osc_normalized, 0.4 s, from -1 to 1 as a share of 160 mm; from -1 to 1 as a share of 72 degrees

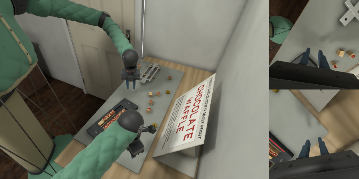R 673 -250 84, 0 0 -100, 55 -84 0, 28. L 644 168 84, 0 0 -100, 100 4 0, 28. Base. Camera 697 -542 709, -3 74 -67, 100 5 1

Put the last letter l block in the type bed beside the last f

[0.000, 0.000, 0.000, 0.000, 0.000, 0.000, 0.49, 0.118, 0.709, -0.004, 0.004, 0.001, 0.368, 0.49, 0.000, 0.000, 0.000]
